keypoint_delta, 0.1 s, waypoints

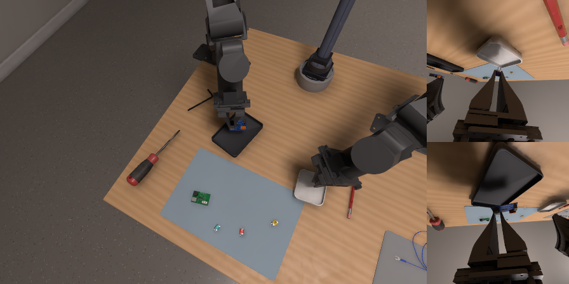R 0 561 327, 0 80 -60, 100 -1 -2, 11. L 194 572 165, -63 77 -11, 17 0 -99, 10. Camera 625, -8 89 44, 100 9 0

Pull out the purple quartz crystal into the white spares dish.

R500500500509500500491500500 L499511501497498505499498496
